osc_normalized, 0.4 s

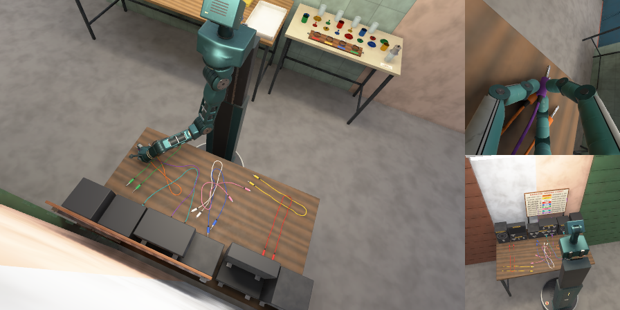R 332 -364 26, -30 -72 -63, -92 4 39, 14, tips 0 -14 153, 13 7 152, -15 9 153. Base. Camera 831 304 1374, -47 -10 -88, -39 91 11

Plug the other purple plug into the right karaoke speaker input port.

[0.000, 0.000, 0.000, 0.000, 0.000, 0.000, 1.00, 0.000, 0.006, -0.011, -0.066, -0.035, -0.034, 0.056, -0.030, -0.025, 0.000, 0.000, 0.000]
